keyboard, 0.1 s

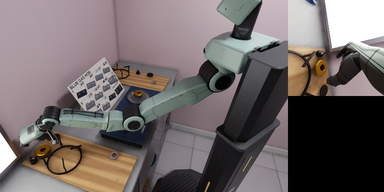R -525 756 606, -17 89 43, -93 0 -37, 55, tips 19 5 149, 19 107 150, 8 52 89, -14 48 79. Base. Camera 865, 1 61 80, 100 -1 0

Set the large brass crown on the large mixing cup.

> f9
